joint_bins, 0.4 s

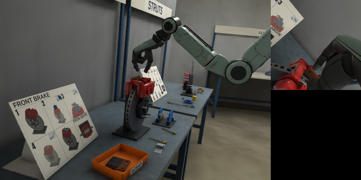R joints -26 28 98 -15 -84 -8, 696 235 1093, 18 -25 -95, 91 41 6, 11, tips 19 35 149, 21 78 150, 8 53 90, -13 49 80. Torso joints 769. Base. Camera -88 1060 1241, 69 -69 -22, -69 -71 9

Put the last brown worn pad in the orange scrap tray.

144 149 82 134 143 112 25 128 128 128 128 128 128 128 128 128 128 128 128 128 128 128 128
